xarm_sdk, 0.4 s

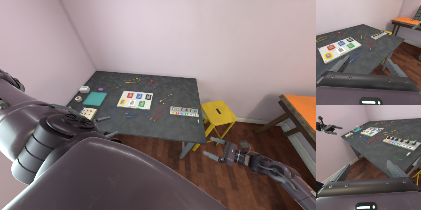R 438 -97 919, 3 92 -39, 97 -13 -22, 110. L 212 444 956, 87 -29 -40, -34 -94 -6, 110. Base. Camera 111 45 1536, 52 34 -78, 55 -84 0
right.set_servo_cartesian([437.6, -97.2, 919.5, -151.0, -63.2, 56.1])
right.set_gripper_position(850)
left.set_servo_cartesian([212.2, 443.8, 956.1, -172.0, -66.0, -27.3])
left.set_gripper_position(850)
base.move(0.0, 0.0, 0.0)

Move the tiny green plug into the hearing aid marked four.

right.set_servo_cartesian([441.4, -98.8, 917.3, -150.6, -63.2, 55.8])
left.set_servo_cartesian([216.7, 442.4, 955.7, -171.9, -65.9, -27.5])
base.move(50.5, -17.2, -9.9)
